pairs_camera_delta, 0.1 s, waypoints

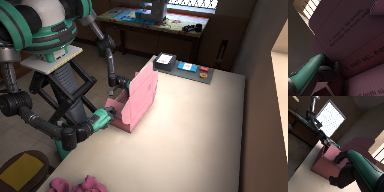R -161 110 808, 34 31 89, 43 -89 14, 48, tips 15 17 124, 23 79 125, 6 81 125, -10 40 65, -22 39 58. L 28 3 975, 70 64 32, -67 42 62, 0, tips 35 -65 102, 21 -42 63, 6 -40 62, -10 -38 59, -22 -37 55. Base. Camera 697, 0 -75 -66

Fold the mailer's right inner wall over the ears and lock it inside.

R: position x=+11 y=-7 z=+11 rotation rx=+0.1 ry=+0.2 rz=+0.5 grip=+3 thumb thumb_x=+0 thumb_y=-3 thumb_z=+1 index index_x=+0 index_y=+1 index_z=+1 middle middle_x=+0 middle_y=+0 middle_z=+0 ring ring_x=+0 ring_y=+0 ring_z=+2 little little_x=+1 little_y=+0 little_z=+2 | L: position x=+7 y=+11 z=+11 rotation rx=-0.9 ry=+1.4 rz=-2.7 thumb thumb_x=-1 thumb_y=-1 thumb_z=+0 index index_x=+0 index_y=+0 index_z=+0 middle middle_x=+0 middle_y=+0 middle_z=+8 ring ring_x=+0 ring_y=+0 ring_z=+0 little little_x=-1 little_y=+0 little_z=+1 | base forward=+0 left=+0 turn_left=+0.0
